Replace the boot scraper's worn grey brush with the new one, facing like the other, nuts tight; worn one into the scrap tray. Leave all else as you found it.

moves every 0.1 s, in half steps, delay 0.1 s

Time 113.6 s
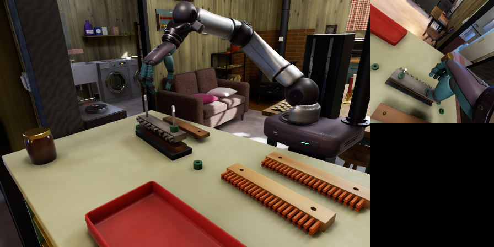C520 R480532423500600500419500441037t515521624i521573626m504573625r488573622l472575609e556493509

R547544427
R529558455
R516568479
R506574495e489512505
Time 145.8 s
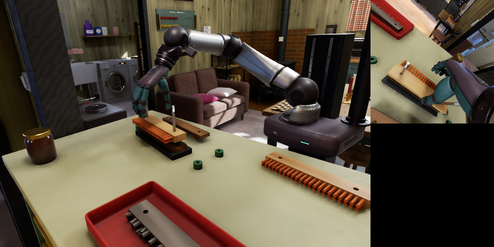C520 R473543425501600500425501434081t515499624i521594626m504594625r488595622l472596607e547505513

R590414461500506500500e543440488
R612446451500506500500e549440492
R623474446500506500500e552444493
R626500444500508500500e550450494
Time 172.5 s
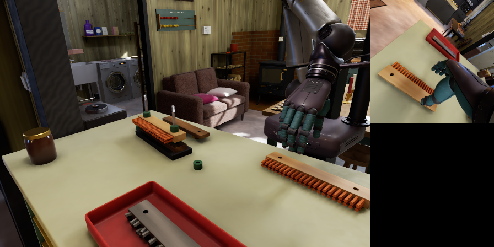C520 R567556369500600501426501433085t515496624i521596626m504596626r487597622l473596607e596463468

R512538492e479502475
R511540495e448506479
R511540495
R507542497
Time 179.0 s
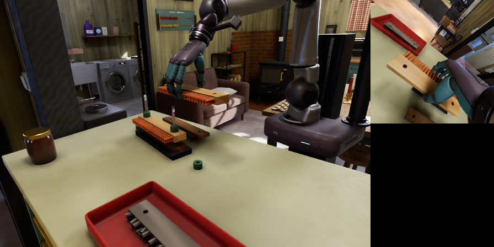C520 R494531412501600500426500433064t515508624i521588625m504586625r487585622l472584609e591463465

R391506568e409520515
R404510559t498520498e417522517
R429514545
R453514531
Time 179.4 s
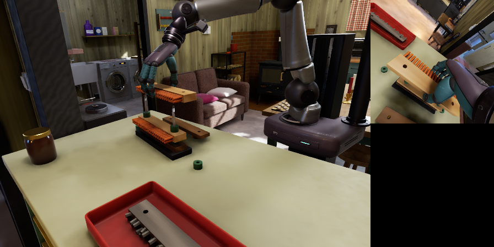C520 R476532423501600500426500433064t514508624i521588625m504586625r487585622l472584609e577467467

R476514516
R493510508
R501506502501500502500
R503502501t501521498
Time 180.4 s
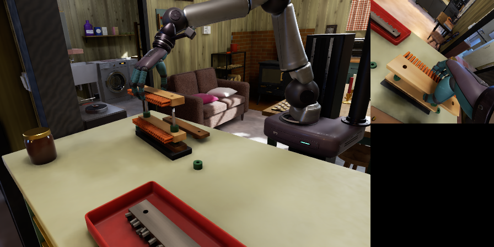C520 R471535426500600500426500433064t514507624i521587626m504586625r487585622l472584609e574468468

hold
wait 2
R503502501500502500500
R504506500
R504508500
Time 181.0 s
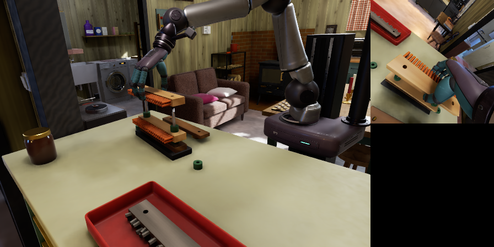C520 R471535426500600500425500434064t514507624i521587626m504586625r487585622l472584609e574468468

R503506501
R501506502
R501506502t502521499i499489500m501493500
hold
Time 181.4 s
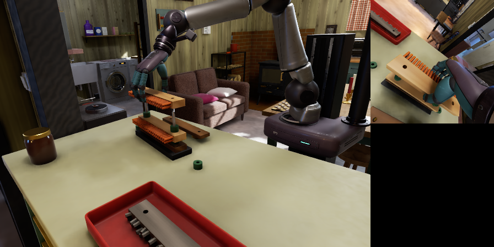C520 R472537426500600500425500434064t514507624i521587626m504586625r487585622l472584609e574468468

hold
hold
R504502503
R502506504500502500500
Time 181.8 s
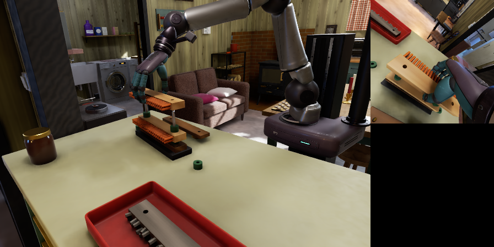C520 R472538426500600500425500434064t515507625i521587626m504586626r487584622l472584609e574468468

R502510504
R502516504
R504518503
R504520503
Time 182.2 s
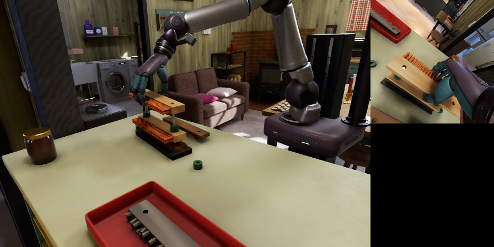C520 R471540426500600500425500434064t515508625i521588626m504586626r487585622l472584609e574468468

hold
R503506501
hold
hold
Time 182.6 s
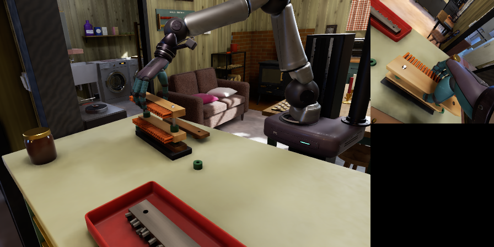C520 R472542426500600500425500434064t515507625i521587626m504586626r487585622l472584609e573468468

hold
hold
R500498500
hold
hold
R503498501
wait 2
R503498501498498501500
hold
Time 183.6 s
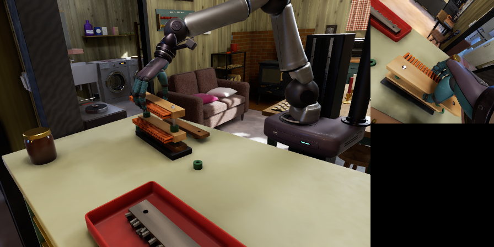C520 R471542426500600500425500434064t515507625i521587626m504586626r487585622l472584609e573468468

hold
hold
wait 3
R501492502
R501486502500498500500
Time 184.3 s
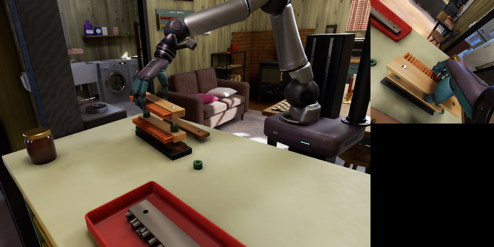C520 R471542426500600500425500434064t515507625i521587626m504586626r487584622l472584609e573468468

hold
hold
R501498502t500521498i500489500m499493499
R501502502
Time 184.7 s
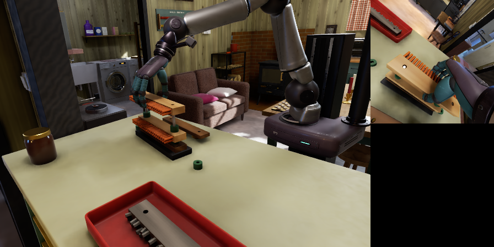C520 R471541426500600500426500433064t516507625i521587626m504586626r487584622l472584609e573468468

R503504501
R503506501
hold
hold
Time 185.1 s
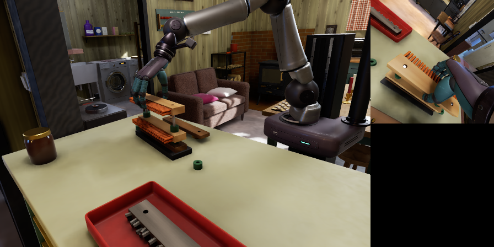C520 R471542426500600500426500433064t516507625i521588626m503586626r487584622l472584609e573468468

Rt499521497r501496499
hold
hold
hold
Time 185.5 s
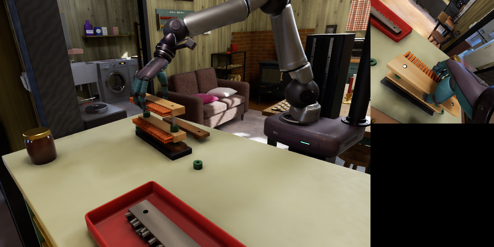C520 R471542426500600500426500433064t515507624i521587626m503586626r488584621l472584609e573468468

hold
R502498499500498500500
hold
hold
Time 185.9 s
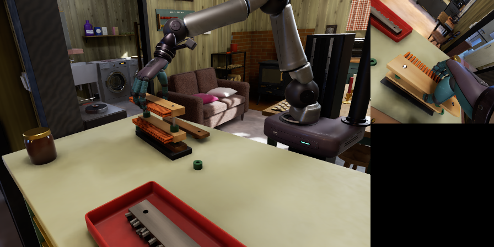C520 R471542426500600500426500432064t515507624i521587626m503586626r488584621l472584609e572469468

R503498501
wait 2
R503506501
R504516503
R504524503
R503530501
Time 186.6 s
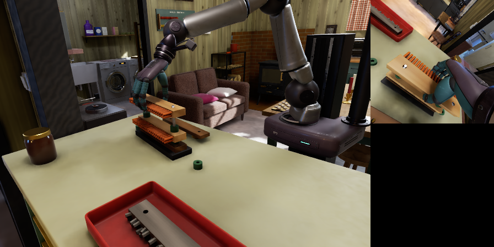C520 R472544426500600500426500432064t515507624i521587626m503586626r488584621l472584609e572469468

R503532501
R503532501
R503528501t498521498m501494499
R503524501
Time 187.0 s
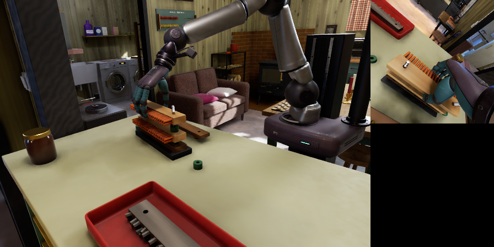C520 R472550426500600500426500432064t515507624i521587626m503586626r488584621l472584609e570469469

hold
hold
hold
hold
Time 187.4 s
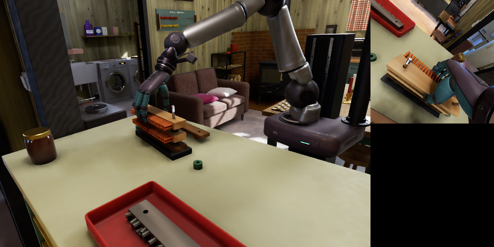C520 R472552426500600500426500433064t515507624i521587626m504586626r488584621l472584609e570470469

hold
Rt499511500i500495500m500497500r500498500
Rt499500500i500499500m500499500r500499500
Rt500498500i500502500m500502500r500502500l500502500
R501496502t500496500i500504500m500504500r500505500l500503500
R503486501t500492500i500509500m500509500r500510500l501509499
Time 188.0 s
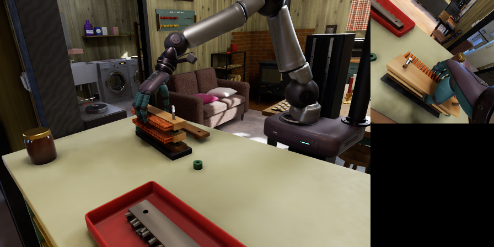C520 R472552426500600500426500432069t515504624i521590626m504588626r488586621l472586609e570470469

R502474504m500507500r500509500l501508499
R496458511500502500500t500496500i500502500
R486446527l500504499
R470450552500506500500t500501500
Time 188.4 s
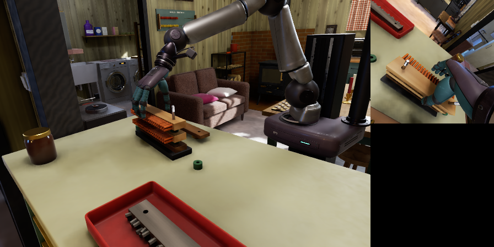C520 R471547428500600500426500433082t515498624i521595626m504595626r488595621l473594607e571469469

R453462578500506500500
R442482596500508500500
R436498606500510500500
R436520608500510500500
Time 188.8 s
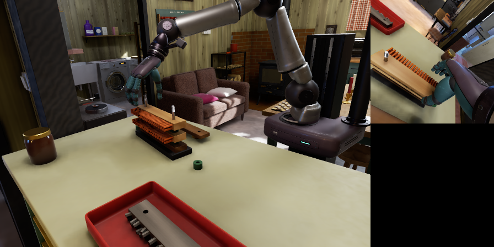C520 R462542442500600500423500436081t515499624i521595626m504595626r488595621l473594607e566472472

R439538604500508500500
R446562592500508500500
R455582577
R469594555500506500500
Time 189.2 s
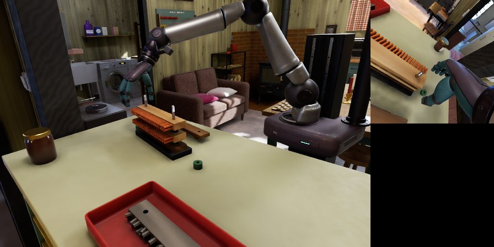C520 R452551459501600500420500440081t515499624i521595626m504595626r488595621l473594607e557478478

R481592535
R493576517
R499554507
R503534501
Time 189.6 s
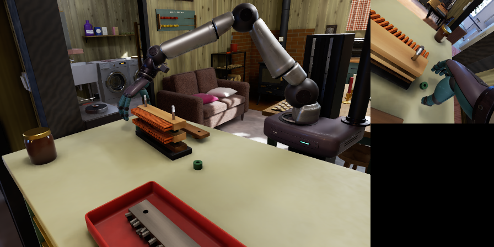C520 R449566463501600500419501441081t515499624i521595626m504595626r488595621l473594607e551483482

R503518501
R504508498
R502502499
hold
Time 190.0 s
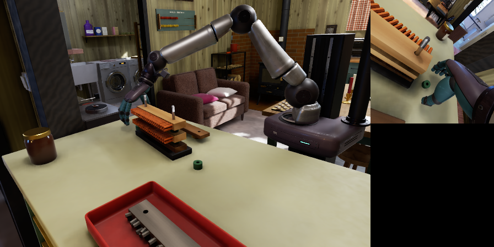C520 R449568463501600500419500441081t515499624i521595626m504595626r488595621l473594607e551483482

hold
hold
R503510501t500506500i500496500m500495500r500493500l500494502
R501524502t500512500i500490500m500489500r500487500l500488502
R501536502t500512500i500490500m500489500r500487500l499487501
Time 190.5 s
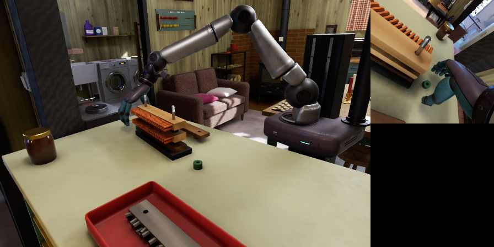C520 R449570464501600500419500441071t515504624i521590626m504590626r488589621l473587610e550484483

R503536501t500512500i500490500m500488500r500488500l499491499
R502524499t500511500i500490500m500488500r500490500l500497499
Rt500509500i500489500m500494500r500495500l500496500
Rt500502500i500494500m500494500r500496500
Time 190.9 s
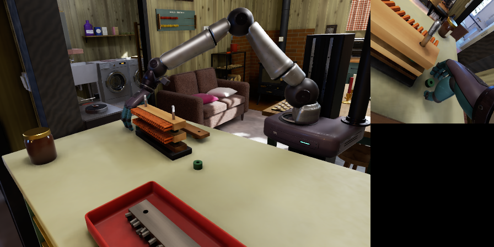C520 R449575464501600500419500441043t515518624i521577626m504576626r488575621l473578609e549485484

R504498500501500502500t500503500i500496500
Rt501505499i500496499m500497499
R503498501t500502500i500499500
hold
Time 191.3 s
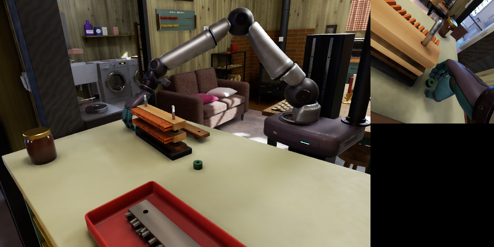C520 R449575464500600500419500441035t515522624i521572625m504572625r488573621l472576609e549485484

Rt500509500i500493500m500490500r500489500l500489500
Rt500511500i500494499
Rt500506500i500493499m500496500r500495500l500495500
Rt500503500i500495500m500497500r500497500l500497500
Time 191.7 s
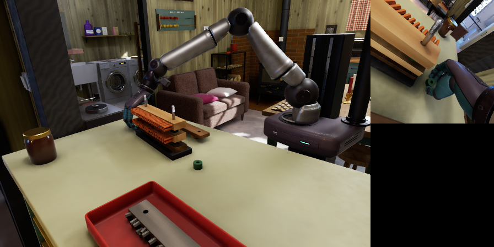C520 R449575464500600500419500441021t515529624i521566625m504564625r488564622l472566609e549485484

Rt500498500m501500500
Rt500502499i500501500m500499500r500496500l500496500
Rt501508498i500500499m500499499
Rt501509498
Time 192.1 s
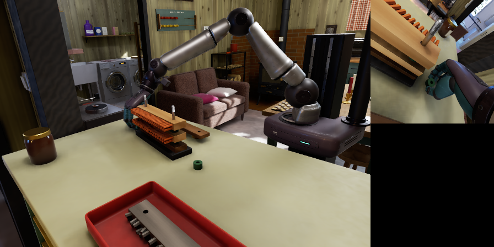C520 R449575464500600500419500441020t515530624i521565625m504564625r488561622l472563609e549485484

R502494499i500497499
R502490499t500506498i500495499m500497499
R502478499
R504466500t500507498i500495499m500496499
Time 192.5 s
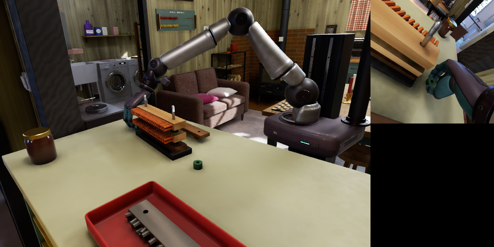C520 R449574464500600500419500441018t515531624i521565625m504564625r488561622l472563609e549485483

R504442500r500499500
R505416497
R505392496t500508498i500495499l500499500
R507378492
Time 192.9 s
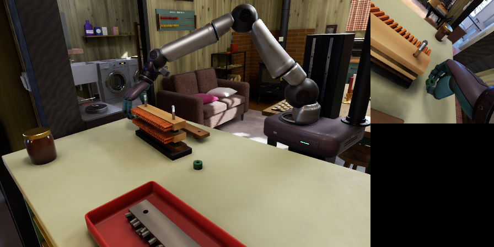C520 R449561463500600500419500441018t515531624i521565625m504564625r488560622l472562609e553481481

R512372488t501509498m501496499
R519370480
R527382467t501510498i499494499m500495499
R537400456i499494498
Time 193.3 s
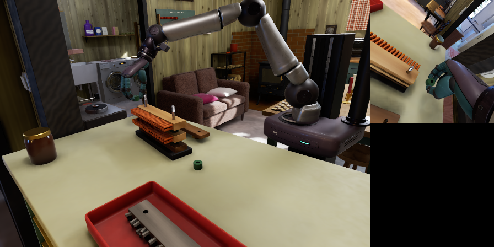C520 R451540460500600500419500441018t515532624i521565625m504564625r488560622l472562609e559476477

R545432445t501511497i499493498r500499500l501499500
R551464436t501512497m501494498
R546494443i500493498
R535514457r500499500l500499500
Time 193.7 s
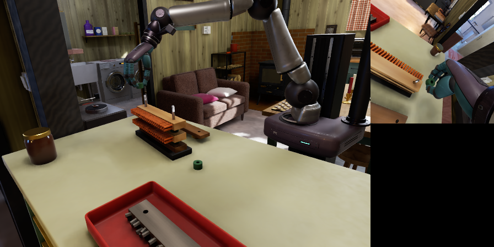C520 R459532450500600500419500441017t515531624i521564625m504563626r488559622l473561609e567471473

R520522477
R509520491
R504512498
hold
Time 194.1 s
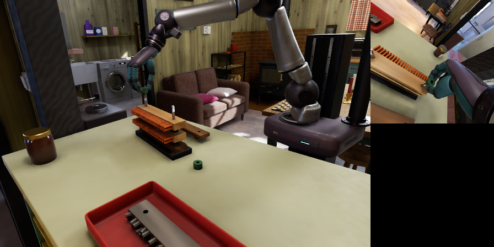C520 R461535447500600500419500441017t515531624i521564625m504563626r488558622l473560609e568470472

hold
Rt500511497i500494498m500495498
hold
Rt500510497
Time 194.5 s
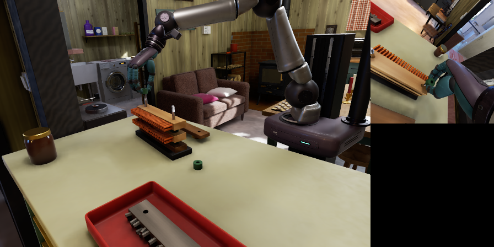C520 R461535447500600500419500441017t515531624i521564625m504563626r488558622l473560609e568471472

Rt500511497
R503502501t501512497m500494498
R505504502i499494499
R505506502
R503506501
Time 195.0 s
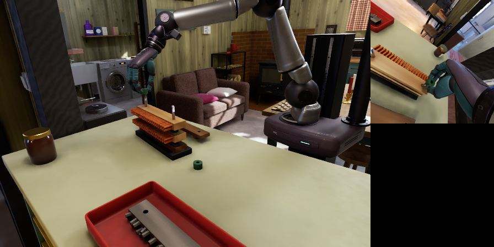C520 R461536447500600500419500441017t515532624i521564625m504563626r488558622l473560609e568470472

R503506501t500510497m500495498
R503506501t500509497i500494498
R503504501t500507498i500495499
Ri500496499
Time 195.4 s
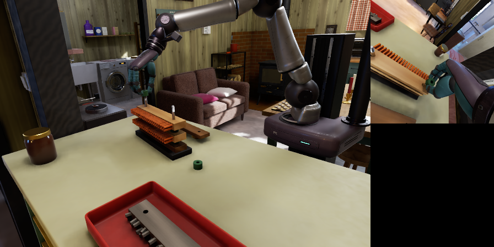C520 R461537447500600500419500441017t515531624i521564625m504563625r488558622l473560609e568471472

Rt500509498i500496499
Ri500495498
hold
hold
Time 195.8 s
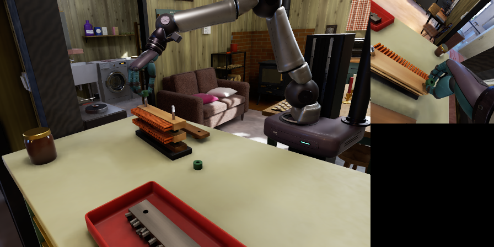C520 R461538447500600500419500441018t515531625i521564625m504563625r488558622l473560609e568471472

R502502499
R502506499t500511497
R502512499
R503516501
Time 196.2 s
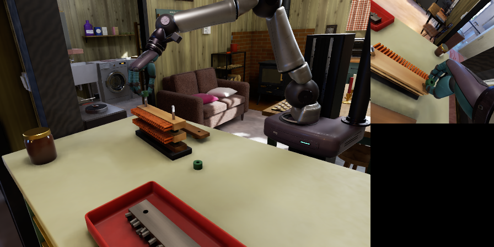C520 R461538447500600500419500441017t515531625i521564625m504563625r488558622l473560609e568471472

R503520501t501511497
R501518502i499495499
R501512502t501512497
hold
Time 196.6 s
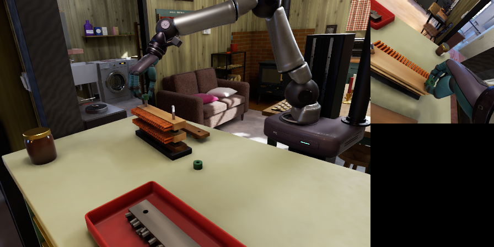C520 R461542447500600500419500441017t515531624i521564625m504563625r488558622l473560609e567471472

R503502501
Rt500510497
Rt500509497
hold
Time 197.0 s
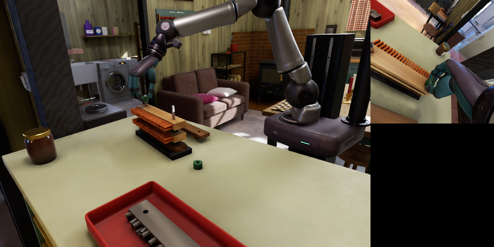C520 R461542447500600500419500441017t515531624i520564625m504563625r488558622l473560609e567471473

R503504501t500508498i500495499
R503514501t500510497i500494498
R503524501t500512497
R503526501
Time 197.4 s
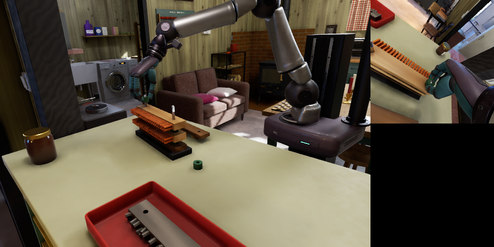C520 R461544447500600500419500441017t515531624i521564625m504563625r488558622l473560609e567471473

R503520501m501495498
R503510501i500494498m501494498
hold
Ri500494499
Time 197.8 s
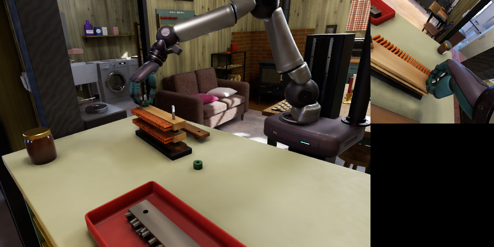C520 R461547447500600500419500441017t515531624i521564625m504563625r488558622l473560609e566472473

hold
hold
Rt500506498i500497499m500497499
R503496501t500499500i500500499m500499500
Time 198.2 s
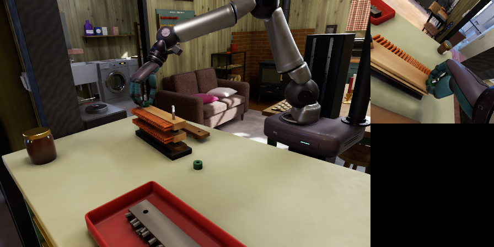C520 R461547447500600500419500441017t515531624i521564625m504563625r488558622l473560609e566472473

Rt500498500i500502500m500502500r500502500l500502500
R503494501t500496500i500504500m500504500r500505500l500505500
R503486501t500489499i500511500m500511499r500511500l498516500
R503472501t500490500i500509500r500510500l499514500
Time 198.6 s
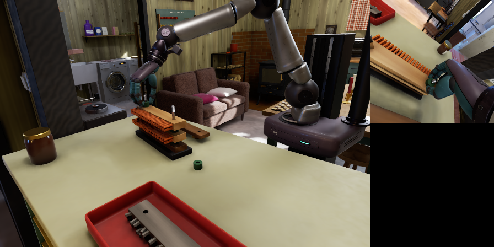C520 R461547447500600500419500441024t515527624i521567625m504566626r488561621l472564609e567471473

R502450499t500494500i500505500m500506500r500511500l501510500
R506436495
R519434475l501501500
R538442451m500499500
